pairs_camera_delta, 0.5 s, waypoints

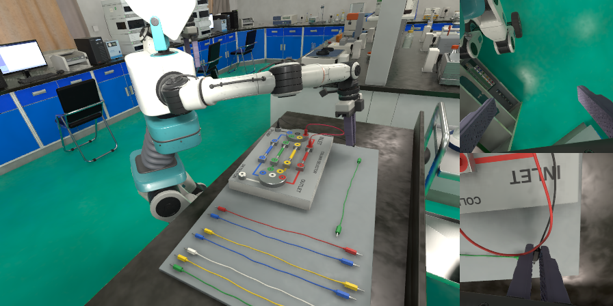R 454 -44 924, 23 89 39, 67 -44 60, 11. L -186 -465 1262, 9 85 53, -41 -45 79, 128. Base. Camera 558, -8 -85 -52

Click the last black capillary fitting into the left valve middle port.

R: position x=-19 y=-118 z=+43 rotation rx=-0.5 ry=-0.1 rz=-0.6 grip=-11 | L: position x=+0 y=+0 z=+1 rotation rx=-0.1 ry=+0.0 rz=+0.0 | base forward=+0 left=+0 turn_left=+0.0
